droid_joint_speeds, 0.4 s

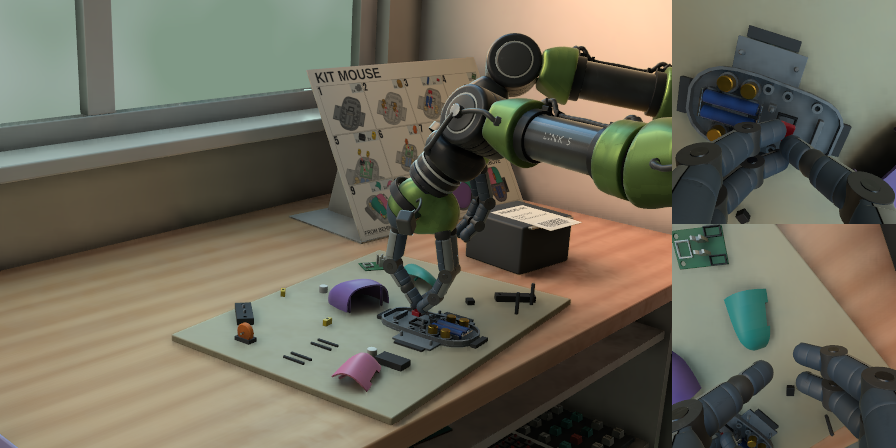R joints -25 0 99 20 -63 149, 467 -1 93, 1 0 -100, -60 -80 0, 15, tips 0 -16 145, 12 15 147, -12 15 146. L joints -19 -12 103 -22 -59 -145, 424 143 44, -5 2 -100, 98 20 -4, 0, tips 0 6 145, 12 -7 147, -12 -3 146. Torso joints 698. Base. Camera -137 1069 457, 58 -77 -29, -79 -61 3

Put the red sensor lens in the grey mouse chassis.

[0.00, 0.00, 0.00, 0.00, 0.00, 0.00, 0.88, 0.000, 0.000, 0.000, 0.000, 0.000, 0.000, 0.000, 0.000, 0.000, 0.03, 0.02, -0.02, 0.04, -0.03, 0.00, 1.00, 0.000, 0.000, 0.000, 0.000, 0.000, 0.000, 0.000, 0.000, 0.000, 0.000, 0.000, 0.000, 0.000]
